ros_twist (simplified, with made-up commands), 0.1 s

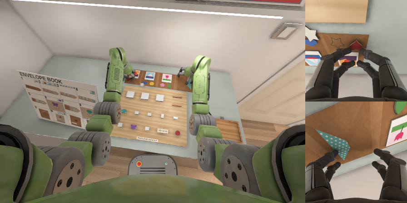R 678 -244 34, 45 2 -89, 40 89 22, 87, tips 18 -51 146, 18 51 146, -18 51 146, -18 -51 147. L 695 171 32, 32 -4 -95, 15 99 1, 17, tips 18 14 147, 18 -19 147, -18 -9 144, -18 9 145. Base. Head 0 60. Camera 100 0 691, 50 0 -87, 0 -100 0

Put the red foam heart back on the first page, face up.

right_twist: {linear: {x: 0.000, y: 0.000, z: 0.000}, angular: {x: 0.00, y: 0.00, z: 0.00}}
right_gripper: {position: 0.087}
right_thumb: {thumb_x: 0.000, thumb_y: 0.000, thumb_z: 0.000}
right_index: {index_x: 0.000, index_y: 0.000, index_z: 0.000}
right_middle: {middle_x: 0.000, middle_y: 0.000, middle_z: 0.000}
right_ring: {ring_x: 0.000, ring_y: 0.000, ring_z: 0.000}
left_twist: {linear: {x: 0.003, y: 0.000, z: -0.029}, angular: {x: 0.00, y: 0.02, z: 0.05}}
left_gripper: {position: 0.002}
left_thumb: {thumb_x: 0.000, thumb_y: 0.000, thumb_z: 0.000}
left_index: {index_x: 0.000, index_y: 0.000, index_z: 0.000}
left_middle: {middle_x: 0.000, middle_y: 0.000, middle_z: 0.000}
left_ring: {ring_x: 0.000, ring_y: 0.000, ring_z: 0.000}
cmd_vel: {linear: {x: 0.000, y: 0.000}, angular: {z: 0.00}}
head: {pan: 0.00, tilt: 0.00}
